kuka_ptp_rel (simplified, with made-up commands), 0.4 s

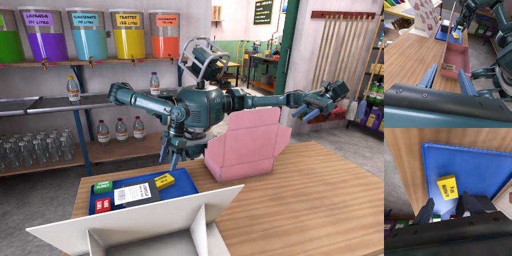R joints 133 46 -126 108 100 -90 121, 452 -290 941, 12 -31 -94, 94 35 0, 69. L joints 101 58 -75 68 145 -93 -63, 505 273 1097, 3 -87 -49, -100 -3 -1, 50. Torso joints 255. Base. Camera 1210 -424 1429, -87 27 -40, 30 95 0

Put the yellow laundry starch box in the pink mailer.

R: PTP_REL {A1 -9.01, A2 3.72, A3 1.90, A4 0.46, A5 -8.23, A6 2.45, A7 0.22}
R: GRIP(67.2)
L: PTP_REL {A1 0.04, A2 0.08, A3 0.04, A4 0.00, A5 0.04, A6 -0.07, A7 0.00}
